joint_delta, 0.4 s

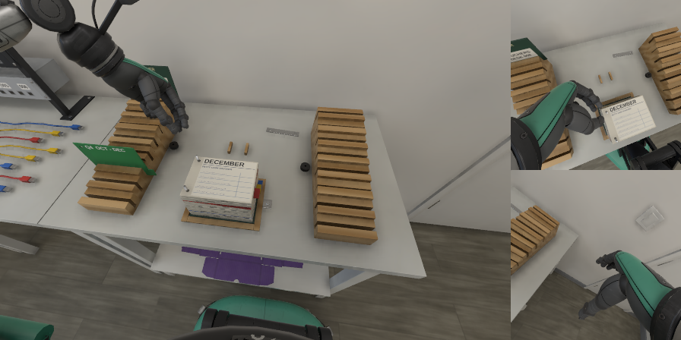R joints 116 105 -84 126 -93 76 -159, 404 -404 258, 1 1 -100, 100 0 1, 96, tips 15 -12 123, 21 106 124, 4 106 125, -13 107 122, -28 104 102. L joints 88 75 -71 112 103 -77 52, 441 218 184, -44 -48 -76, -87 0 50, 15, tips 15 -32 124, 24 -62 125, 6 -62 125, -10 -40 66, -21 -39 60. Torso joints 224. Base. Head 8 45. Camera 143 11 465, 59 10 -80, 14 -99 -2

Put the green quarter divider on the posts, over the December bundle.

R500500500500499500500500t500500500 L463724510615504677366501t500501500i500500500m500500500r500500500l500500500 B500500500 E500500
